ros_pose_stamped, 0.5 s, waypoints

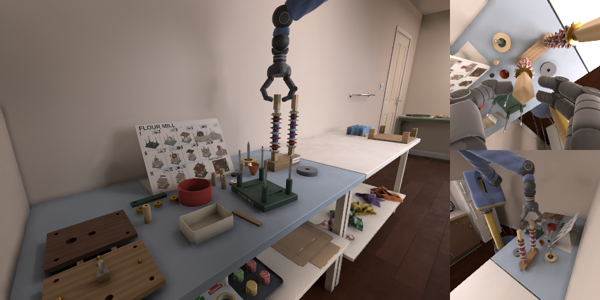R 149 -941 352, 0 1 -100, -96 27 1, 42, tips 0 -33 158, 15 32 160, -15 32 160. Base. Camera 608 9 376, -19 -95 -25, -98 20 -1
pose: {position: {x: 0.1487, y: -0.9408, z: 0.3516}, orientation: {x: -0.602, y: 0.798, z: 0.004, w: 0.000}}
gripper: {position: 0.0423}
thumb: {thumb_x: 0.0000, thumb_y: -0.0332, thumb_z: 0.1583}
index: {index_x: 0.0152, index_y: 0.0317, index_z: 0.1602}
middle: {middle_x: -0.0152, middle_y: 0.0316, middle_z: 0.1600}
base: {forward: 0.0000, left: 0.0000, turn_left: 0.000}

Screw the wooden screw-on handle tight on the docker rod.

pose: {position: {x: 0.1485, y: -0.9402, z: 0.3520}, orientation: {x: -0.913, y: 0.408, z: 0.004, w: 0.002}}
gripper: {position: 0.0422}
thumb: {thumb_x: 0.0000, thumb_y: -0.0335, thumb_z: 0.1592}
index: {index_x: 0.0152, index_y: 0.0320, index_z: 0.1601}
middle: {middle_x: -0.0152, middle_y: 0.0317, middle_z: 0.1600}
base: {forward: 0.0001, left: -0.0001, turn_left: 0.000}
